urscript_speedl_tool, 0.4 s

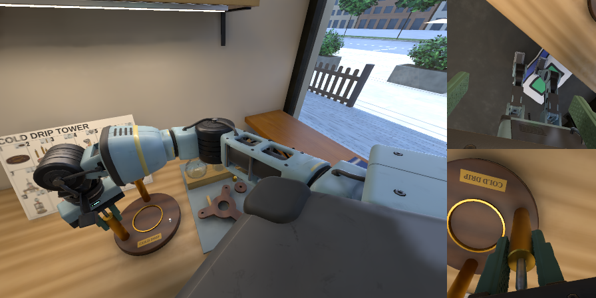R -309 428 226, 0 100 0, -64 0 -77, 24. L -278 153 -61, 0 100 0, 64 0 77, 110. Base. Head -50 38. Camera 557, 0 62 79, 100 0 0

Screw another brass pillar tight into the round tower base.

speedl(in_tool([-0.002, -0.002, 0.000, 0.00, 0.00, 2.01]), a=5) # right
rq_move(213) # right
speedl(in_tool([0.000, 0.000, 0.000, 0.00, 0.00, 0.00]), a=5) # left
rq_move(0) # left
set_base([0.000, 0.000, 0.000])
set_head([0.00, 0.00])
